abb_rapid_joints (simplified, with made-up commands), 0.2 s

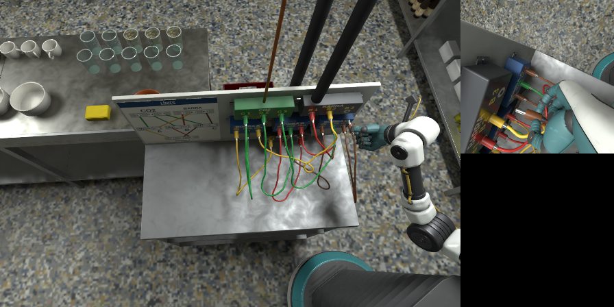R joints 47 -6 87 2 -105 137, 650 -160 1143, 72 53 -44, -16 -49 -86, 3, tips 18 34 107, 19 58 108, 7 45 63, -11 43 56, -22 42 50. Torso joints 444. Base. Camera 529 396 2003, 30 -20 -93, -56 -83 -1
MoveAbsJ [46.7,-6.4,87.5,1.5,-105.1,136.5], v10, fine, tool0;
g_MoveTo 2.7;
Set_thumb [17.6,33.7,106.5];
Set_index [18.8,57.5,108.4];
Set_middle [6.8,45.1,62.5];
Set_ring [-10.6,43.0,55.9];
Set_little [-22.2,42.1,50.5];
Set_torso [444.2];
Set_base [0.0,0.0,0.0];

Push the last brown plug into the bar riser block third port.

MoveAbsJ [48.7,-5.9,81.8,0.9,-103.0,143.3], v150, fine, tool0;
g_MoveTo 0.0;
Set_thumb [19.9,54.8,92.9];
Set_index [23.5,35.1,91.2];
Set_middle [6.8,45.1,62.4];
Set_ring [-10.3,42.8,55.8];
Set_little [-21.8,42.1,50.4];
